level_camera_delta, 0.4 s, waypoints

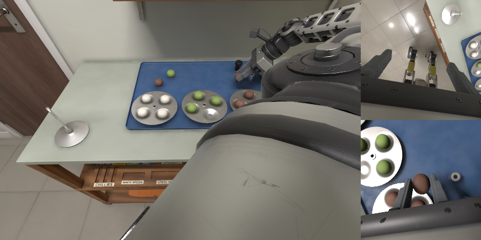R 244 387 537, -51 85 15, 28 0 96, 34. L -395 46 106, 0 100 0, 63 0 78, 110. Base. Head -51 52. Camera 480, 0 79 62, 100 0 0

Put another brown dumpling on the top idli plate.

R583509425500456500497 L500500500 B500500500 E499500
